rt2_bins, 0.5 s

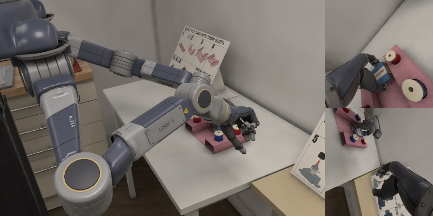R 523 -360 912, 33 -33 -88, 80 59 8, 39, tips 15 20 124, 23 74 126, 6 74 125, -10 41 65, -21 39 60. L 635 -81 784, 0 18 -98, -100 -2 0, 59, tips 15 -9 125, 24 -84 125, 7 -83 126, -10 -42 56, -22 -42 51. Base. Camera 99 -917 1391, 30 84 -46, 92 -38 -10

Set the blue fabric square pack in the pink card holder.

0 128 128 128 128 128 128 151 128 128 128 128 128 128 128 128 128 128 128 128 128 128 128 128 127 127 128 128 128 136 128 134 129 129 126 128 128 125 128 128 128 128 128 128 128 128 128 128
